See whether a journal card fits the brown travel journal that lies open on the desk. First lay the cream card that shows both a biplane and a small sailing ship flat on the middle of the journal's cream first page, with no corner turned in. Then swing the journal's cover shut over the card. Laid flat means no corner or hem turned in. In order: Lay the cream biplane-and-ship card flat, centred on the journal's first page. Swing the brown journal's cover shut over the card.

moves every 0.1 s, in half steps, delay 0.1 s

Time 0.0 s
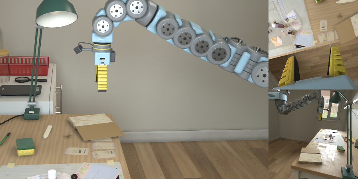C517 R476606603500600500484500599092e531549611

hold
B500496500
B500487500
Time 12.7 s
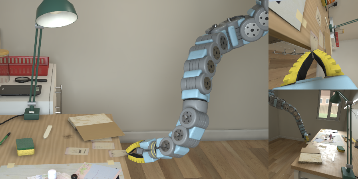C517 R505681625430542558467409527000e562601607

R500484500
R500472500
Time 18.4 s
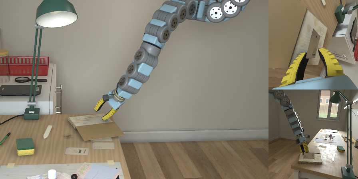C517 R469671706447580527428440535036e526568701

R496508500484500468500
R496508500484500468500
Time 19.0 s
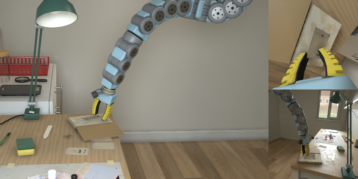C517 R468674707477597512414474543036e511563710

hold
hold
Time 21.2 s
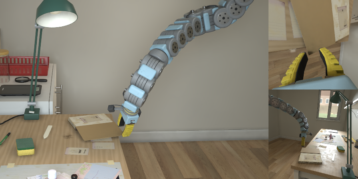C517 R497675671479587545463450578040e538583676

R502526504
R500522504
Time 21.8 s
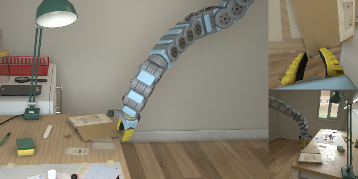C517 R496681674479586546463450578040e537587678

R495478503
R497466499497502499500
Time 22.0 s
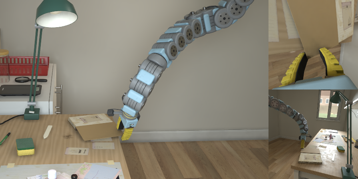C517 R496680675479587545463450578040e536584678

R498458501496502497500
R496452506496500496494
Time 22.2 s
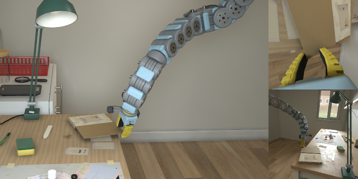C517 R496675674479587544463451579040e535579680

R493442513491502491500
R488434522487504487487e476436559
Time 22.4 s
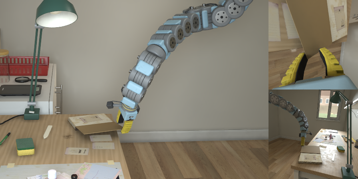C517 R495670675481588542462453580036e533572683

R480432532481504480500e468442583
R475436544476504474492
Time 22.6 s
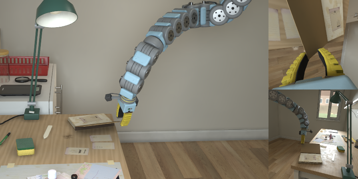C517 R494662678486592537461460583027e530565691

R468446557475504472500
R465458567476504474500e441444583
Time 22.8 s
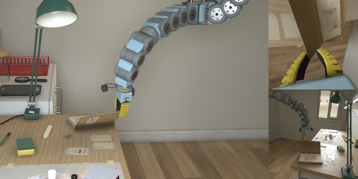C517 R490654685498596527459475588021e526561703

R459470570473502478500e440454584
R452474574469502480500e446482606
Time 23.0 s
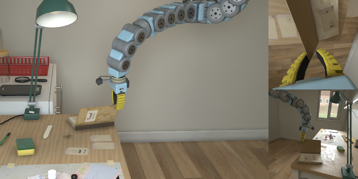C517 R487651690504598520458483589021e520556711

R463494573467502483500e462516616
R471508557466500490500
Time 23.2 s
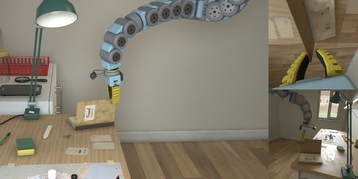C517 R482649699511599508458497591021e515557724

R473518556467500497500
R471526557465502502506
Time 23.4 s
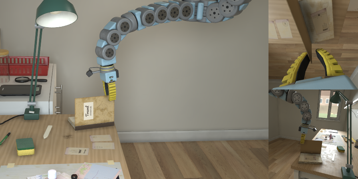C517 R479651705514599496458510590021e514561735

R470536556465506506500
R473546554465506506511
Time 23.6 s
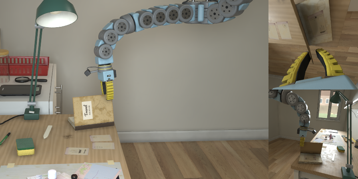C517 R475654711513598483459521588028e515567746

R478552545467506506500
R482556536471506506505
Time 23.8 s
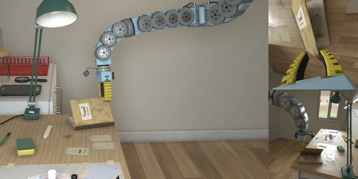C517 R473659717510595470460532586037e516576755

R488556524482504505500
R492554515491504505500
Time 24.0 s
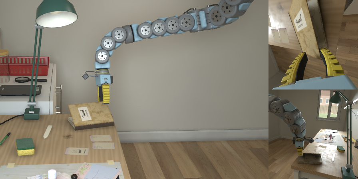C517 R471665721508592461461539583043e517585758

R495548507495502503500
R498540505
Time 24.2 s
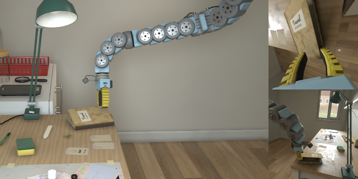C517 R470671722507591458461541583043e518591759

R496522502
hold
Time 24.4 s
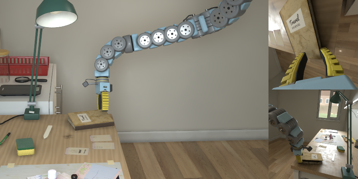C517 R470675723507590457461542582043e517593758

hold
hold
